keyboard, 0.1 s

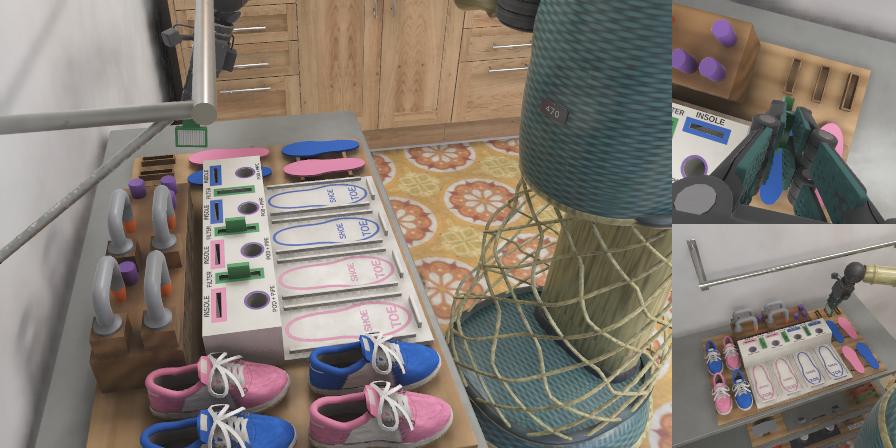R -271 546 1023, -34 92 -21, -18 16 97, 9. Base. Camera 721, 0 63 78, 100 0 0

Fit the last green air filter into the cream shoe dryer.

> d14 r4 s16 k1 x9
